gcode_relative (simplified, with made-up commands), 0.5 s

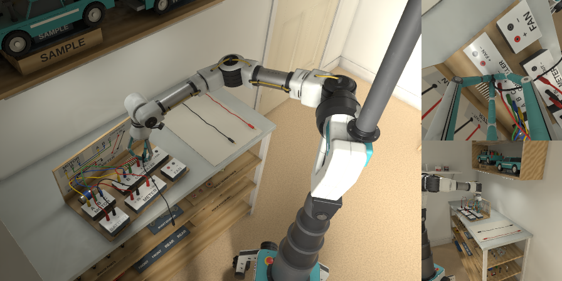R 697 -160 865, 1 0 -100, 7 100 0, 5, tips 0 -5 198, 10 6 198, -8 5 197. Base. Camera 284 821 2107, 9 -67 -73, -98 -19 4

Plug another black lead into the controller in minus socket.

G91 G1 X3.7 Y0.3 Z20.8 A0.2 B-0.4 C0.0 S9.9
M100 (thumb) 0.0 -21.0 7.1
M100 (index) 27.3 16.5 10.8
M100 (middle) -25.4 15.9 10.5
